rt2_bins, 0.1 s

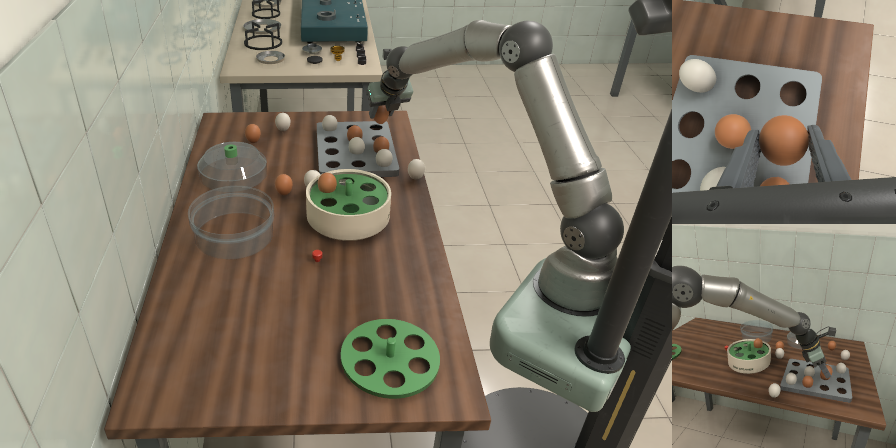R 693 -219 105, 44 -31 -85, -58 -82 0, 43. Base. Camera -155 1086 872, 49 -64 -60, -79 -61 0

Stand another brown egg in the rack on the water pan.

0 119 144 130 128 128 128 159 128 128 128
